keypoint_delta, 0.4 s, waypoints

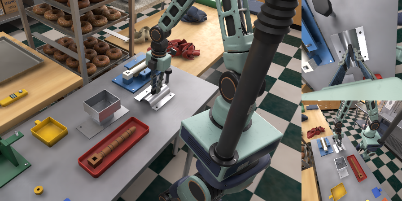R 62 758 948, 0 100 -1, 79 0 -62, 13. Base. Camera 822, 3 66 75, 100 -5 0

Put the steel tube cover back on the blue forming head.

R497414510509501492488501509 B500500500
